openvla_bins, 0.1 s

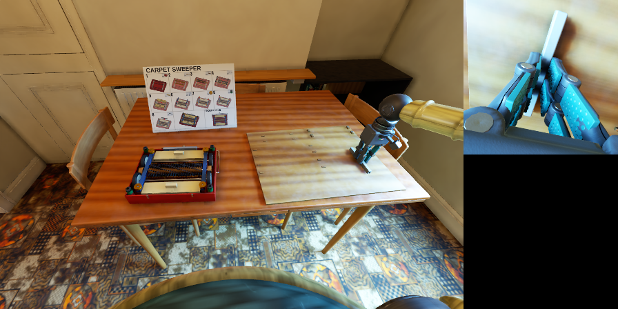R 535 9 799, -1 71 71, -100 6 -7, 11. Base. Head -8 44. Camera 1375, 0 -71 -70

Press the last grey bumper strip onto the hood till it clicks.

128 128 128 128 128 128 0 128 128 128 128 128
